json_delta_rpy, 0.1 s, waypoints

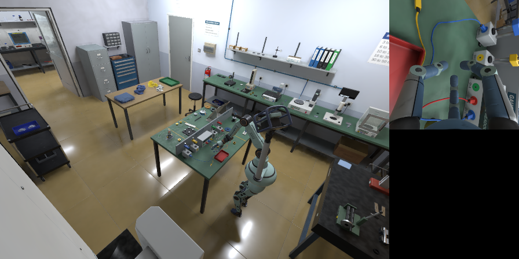R 509 96 90, 45 60 -66, 89 -26 37, 28, tips 0 -22 147, 19 11 147, -20 11 147. Base. Camera -149 1499 1551, 45 -66 -61, -80 -59 5

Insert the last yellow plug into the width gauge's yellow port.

{"arm": {"position": {"x": -18.2, "y": 38.3, "z": -1.6}, "rotation": {"roll": -0.7, "pitch": 0.5, "yaw": 13.5}, "thumb": {"thumb_x": 0.0, "thumb_y": -0.1, "thumb_z": -0.7}, "index": {"index_x": -1.2, "index_y": -1.2, "index_z": -1.2}, "middle": {"middle_x": 0.1, "middle_y": -0.1, "middle_z": -0.8}}, "base": {"forward": -0.3, "left": 0.2, "turn_left": 0.0}}
